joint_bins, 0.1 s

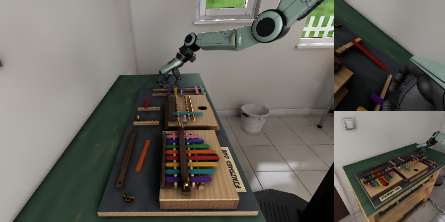R joints 28 32 50 31 -58 -56, 704 -220 56, 0 1 -100, 95 30 1, 8, tips 23 37 129, 24 75 130, 8 53 89, -13 49 80. Torso joints 797. Camera 431 629 434, 28 -82 -50, -95 -30 -3

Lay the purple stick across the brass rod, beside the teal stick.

128 130 120 130 133 124 18 128 128 128 128 128 128 128 128 128 128 128 128 128
